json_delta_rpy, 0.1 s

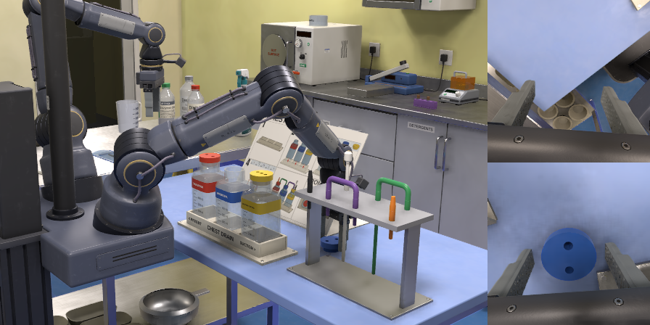R 538 -340 875, 0 0 -100, -15 -99 0, 80. L 381 254 1142, 0 0 -100, -72 -69 1, 74. Base. Camera -694 -1498 1534, 61 75 -26, 78 -63 1

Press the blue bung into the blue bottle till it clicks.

{"right": {"position": {"x": -0.2, "y": -0.4, "z": 0.3}, "grip": 0.43}}
